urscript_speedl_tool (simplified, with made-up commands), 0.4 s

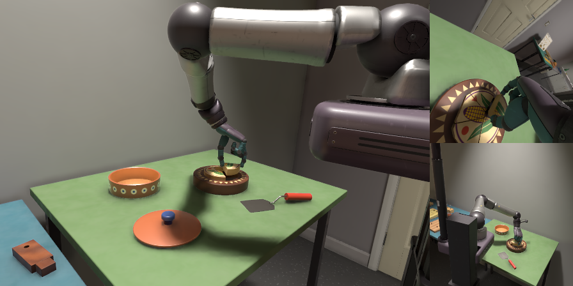R 77 274 857, 0 99 -17, 99 3 14, 33, tips 15 14 124, 15 80 125, 6 45 63, -10 43 56, -22 42 51. Base. Camera 354, 2 24 97, 100 -7 0

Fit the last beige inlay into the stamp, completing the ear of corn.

speedl(in_tool([0.006, 0.000, 0.024, 0.00, 0.00, 0.00]), a=5)
rq_move(207)
set_thumb([0.000, 0.000, 0.000])
set_index([0.000, 0.000, 0.000])
set_middle([0.000, 0.000, 0.000])
set_ring([0.000, 0.000, 0.000])
set_little([0.000, 0.000, 0.000])
set_base([0.000, 0.000, 0.000])
